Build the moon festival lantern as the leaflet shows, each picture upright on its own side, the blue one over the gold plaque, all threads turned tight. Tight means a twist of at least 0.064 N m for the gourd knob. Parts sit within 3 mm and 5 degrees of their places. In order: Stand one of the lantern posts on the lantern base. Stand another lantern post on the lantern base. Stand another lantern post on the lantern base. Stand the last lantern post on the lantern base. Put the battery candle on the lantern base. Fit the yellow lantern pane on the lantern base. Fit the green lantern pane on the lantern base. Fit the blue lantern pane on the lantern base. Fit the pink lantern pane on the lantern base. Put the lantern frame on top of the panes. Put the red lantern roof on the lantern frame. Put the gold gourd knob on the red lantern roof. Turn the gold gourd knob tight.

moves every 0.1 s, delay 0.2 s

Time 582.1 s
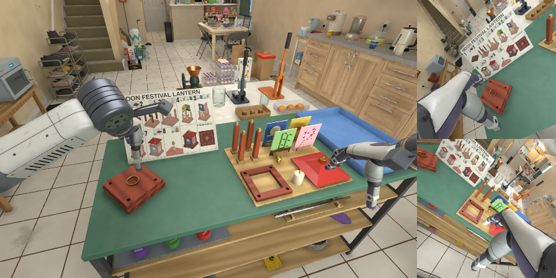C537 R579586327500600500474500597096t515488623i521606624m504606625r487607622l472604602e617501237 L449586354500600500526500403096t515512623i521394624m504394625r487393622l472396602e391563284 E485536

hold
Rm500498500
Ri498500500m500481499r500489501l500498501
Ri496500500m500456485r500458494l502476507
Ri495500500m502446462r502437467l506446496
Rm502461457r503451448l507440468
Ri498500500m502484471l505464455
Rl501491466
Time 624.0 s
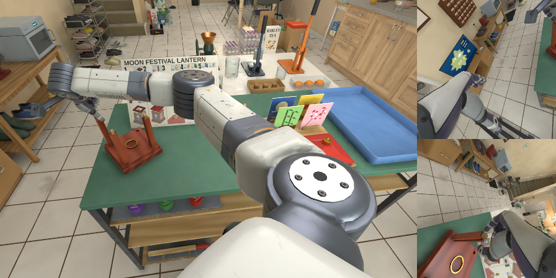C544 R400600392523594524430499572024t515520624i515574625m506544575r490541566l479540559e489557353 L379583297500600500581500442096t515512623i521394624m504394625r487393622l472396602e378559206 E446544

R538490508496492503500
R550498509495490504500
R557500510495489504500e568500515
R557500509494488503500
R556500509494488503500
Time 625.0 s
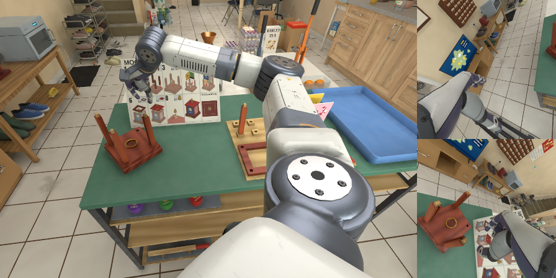C544 R447591399506599513411500545025t515519624i515574625m506544575r490540566l479539560e547555359 L379582297500600500581500442096t515512623i521394624m504394625r487393622l472396602e378559206 E446544

R555500511493489502500
R555500510493489502500
R555500510493489501500
R556500511493488501500
R556500511493488501500
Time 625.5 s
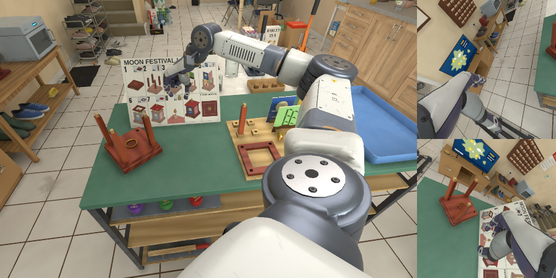C544 R477591404500600502403500525025t515519624i515574625m506544575r490540566l479539560e568551351 L379582297500600500581500442096t515512623i521394624m504394625r487393622l472396602e378559206 E446544

R555500510493488501500
R554501510493488500500
R555501510493488500500
R554502510494489499500
R553504510494489499500
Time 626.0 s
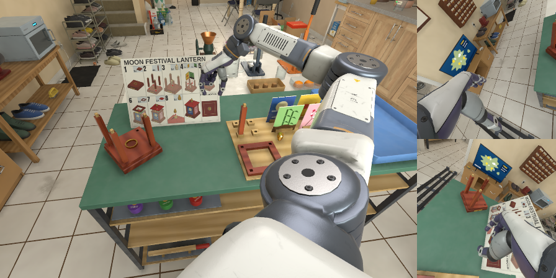C544 R507591409499599489400500503025t515519624i515574625m506544575r490540566l479539560e573549348 L379582297500600500581500442096t515512623i521394624m504394625r487393622l472396602e378559206 E446544

R546508508494490499500
R536512506495492498500
R522515504497495498500e488502507
R509515502
R503511500499499499500
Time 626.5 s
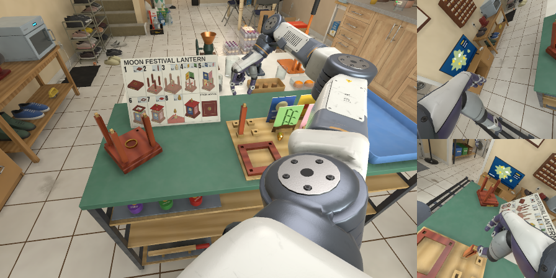C544 R531595412502598480401499486025t515519624i515574625m506544575r490540566l479539560e568551351 L379582297500600500581500442096t515512623i521394624m504394625r487393622l472396602e378559206 E446544

R500507500
hold
R499502500
hold
hold
